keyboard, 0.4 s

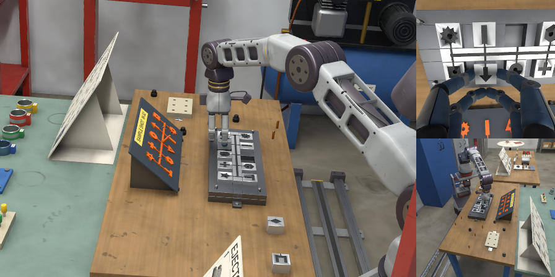R 103 907 1760, 7 100 -5, -1 -5 -100, 34, tips 19 -24 147, 18 26 146, -18 6 141, -18 -6 141. Base. Camera 967, 4 46 89, 100 -8 0

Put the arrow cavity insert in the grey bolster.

> d1 f7 w1 i1 j2 x15
